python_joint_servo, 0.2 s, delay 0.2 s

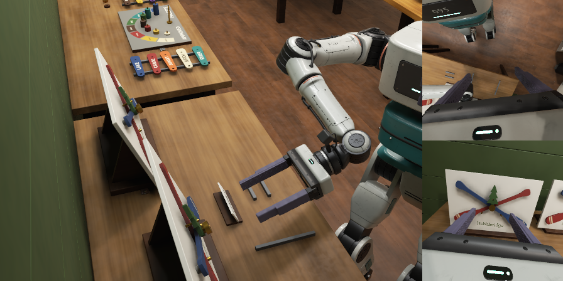R joints 104 11 -111 88 -144 91 111, 675 -117 232, 85 -40 -34, -44 -90 -4, 100. L joints 156 25 -115 85 147 -105 54, 350 130 433, 0 0 -100, 0 100 0, 128. Torso joints 315. Base. Camera 1249 396 997, -52 -59 -61, -74 68 -3
right.servo_j([1.813, 0.190, -1.940, 1.538, -2.509, 1.590, 1.942])
right.gripper.move(0.100)
left.servo_j([2.726, 0.438, -2.000, 1.487, 2.564, -1.827, 0.948])
left.gripper.move(0.128)
torso.move(0.315)
base.move(0.000, 0.000, 0.000)

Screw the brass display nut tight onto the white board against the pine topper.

finish()
